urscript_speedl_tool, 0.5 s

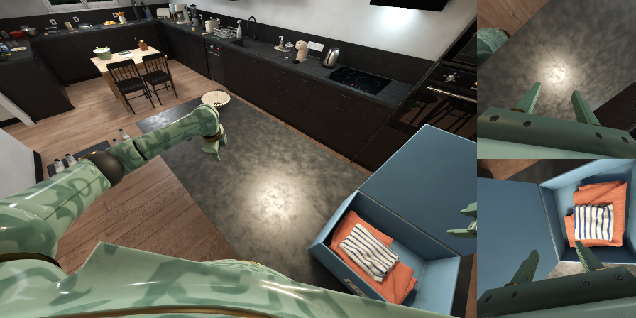R 660 483 157, 26 94 22, -70 34 -63, 70. L -81 490 452, 9 96 25, 15 -26 95, 60. Base. Head 10 50. Camera 874, 0 77 64, 100 0 0

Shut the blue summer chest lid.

speedl(in_tool([-0.009, -0.184, -0.115, 0.39, 0.01, 0.00]), a=5) # right
rq_move(94) # right
speedl(in_tool([0.000, 0.000, 0.000, 0.00, 0.00, 0.00]), a=5) # left
rq_move(116) # left
set_base([0.000, 0.000, 0.000])
set_head([0.00, 0.00])
